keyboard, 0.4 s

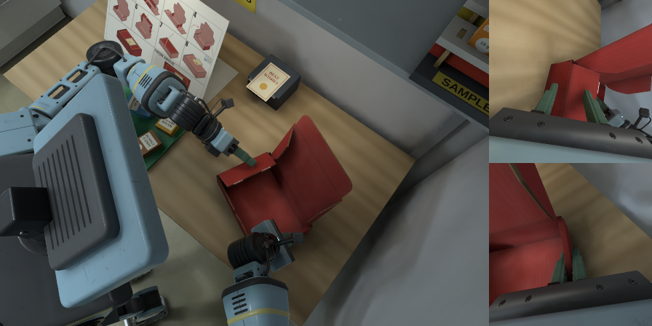R 141 968 168, 54 80 27, 45 0 -89, 9. L 30 921 375, 72 62 -31, 33 -70 -63, 48. Base. Camera 1003, 2 93 37, 100 -3 0

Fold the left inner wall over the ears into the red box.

R> x9 L> d3 f1 s6 i3 j2
